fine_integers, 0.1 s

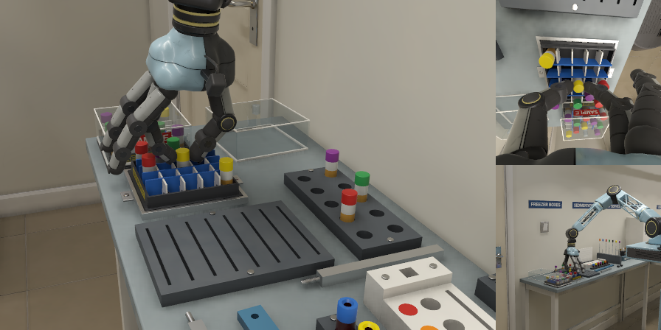R 649 183 65, -8 14 -99, -100 4 9, 16, tips 0 -20 176, 30 99 174, 0 18 178, -30 100 174. Camera 439 -536 370, 36 84 -41, 92 -39 1
64924,18293,6468,-21358,22348,2484,1558,0,-2043,17557,3034,9912,17371,0,1844,17783,-3034,10026,17379

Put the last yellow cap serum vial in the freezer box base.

64920,18289,6478,-21358,22349,2484,1682,0,-2142,17556,3034,9922,17362,0,1924,17762,-3034,9988,17399
